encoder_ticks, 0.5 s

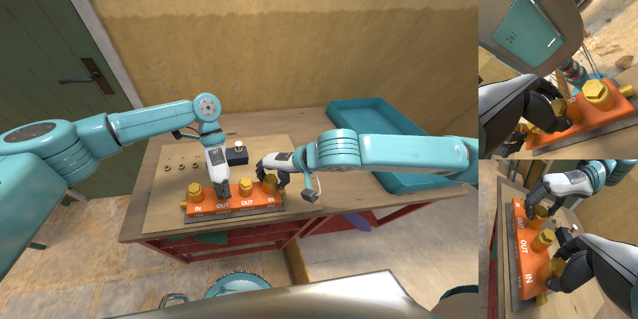R joints 79 59 -86 137 50 -60 42, 399 -138 115, -1 0 -100, 74 67 -1, 39, tips 14 20 124, 24 74 125, 7 74 125. L joints 89 12 -90 79 118 -91 -100, 400 14 115, -1 -3 -100, 97 24 -1, 39, tips 17 -20 124, 24 -73 125, 6 -73 125. Torso joints 267. Base. Head -8 51. Camera 160 -10 535, 62 -8 -78, -13 -99 0
2948,2721,1074,3606,2621,1369,2525,39,14,20,124,24,74,125,7,74,125,3064,2183,1022,2949,3393,1011,908,39,17,-20,124,24,-73,125,6,-73,125,267,0,0,2048,1962,2630

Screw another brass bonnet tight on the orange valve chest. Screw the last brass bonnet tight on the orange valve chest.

3008,2733,1029,3515,2885,1497,2106,47,14,16,124,24,78,125,7,78,125,3059,2286,1022,3073,3373,1197,1165,47,17,-15,124,24,-77,125,6,-77,125,267,0,0,2048,1963,2629
